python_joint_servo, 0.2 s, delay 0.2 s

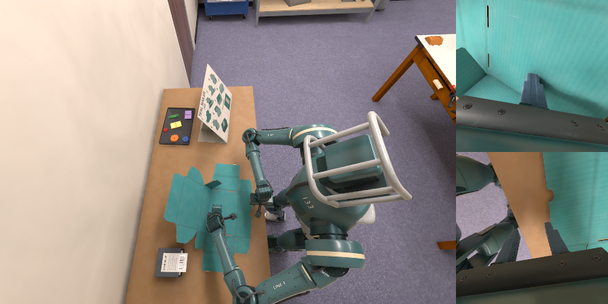R joints 57 20 -92 125 -122 96 14, 241 -18 44, -2 1 -100, 100 0 -2, 45. L joints 70 30 -98 90 -95 46 -123, 464 25 15, 6 -48 -88, 1 88 -48, 0. Torso joints 465. Base. Camera 359 248 1135, 6 -46 -88, -100 -7 -3
right.servo_j([0.997, 0.349, -1.606, 2.181, -2.131, 1.670, 0.239])
right.gripper.move(0.045)
left.servo_j([1.226, 0.531, -1.714, 1.571, -1.654, 0.801, -2.145])
left.gripper.move(0.000)
torso.move(0.465)
base.move(0.000, 0.000, 0.000)

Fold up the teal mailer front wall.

right.servo_j([0.962, 0.362, -1.647, 2.094, -2.182, 1.589, 0.173])
left.servo_j([1.210, 0.515, -1.723, 1.543, -1.661, 0.790, -2.152])
